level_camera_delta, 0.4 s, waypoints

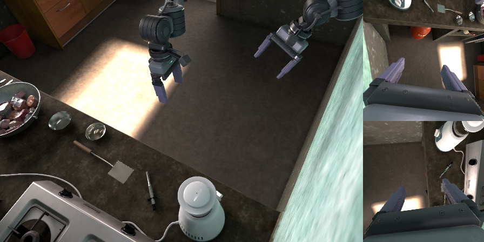R -112 671 591, 6 98 -18, -44 -13 -89, 94. L 219 687 682, -53 85 -10, -62 -31 72, 94. Base. Camera 1059, -9 82 56, 99 11 0

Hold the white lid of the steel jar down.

B510498505
